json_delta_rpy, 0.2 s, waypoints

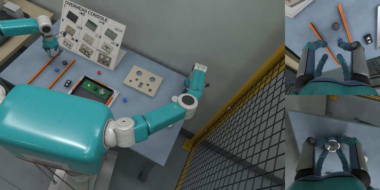R 525 -576 9, 1 0 -100, -64 77 0, 33, tips 0 -23 123, 23 0 122, 0 23 123, -24 0 122. L 484 255 108, -1 1 -100, 6 -100 -1, 40, tips 0 27 123, 26 0 123, 0 -27 123, -26 0 123. Base. Camera -267 -319 1166, 50 1 -86, 21 -97 12

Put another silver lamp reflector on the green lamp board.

{"right": {"position": {"x": -0.5, "y": 0.1, "z": 31.5}, "rotation": {"roll": -0.1, "pitch": 0.5, "yaw": -0.2}, "grip": 0.13, "thumb": {"thumb_x": 0.0, "thumb_y": 11.7, "thumb_z": -4.8}, "index": {"index_x": -13.9, "index_y": 0.0, "index_z": -5.8}, "middle": {"middle_x": 0.0, "middle_y": -16.8, "middle_z": -6.9}, "ring": {"ring_x": 14.1, "ring_y": 0.0, "ring_z": -5.8}}, "left": {"position": {"x": 0.3, "y": 0.0, "z": -0.1}, "rotation": {"roll": -0.2, "pitch": -0.1, "yaw": -0.6}, "thumb": {"thumb_x": 0.0, "thumb_y": 0.1, "thumb_z": 0.0}, "index": {"index_x": 0.1, "index_y": 0.0, "index_z": 0.0}, "middle": {"middle_x": 0.0, "middle_y": -0.1, "middle_z": 0.0}, "ring": {"ring_x": -0.1, "ring_y": 0.0, "ring_z": 0.0}}, "base": {"forward": -0.6, "left": 0.0, "turn_left": 0.0}}
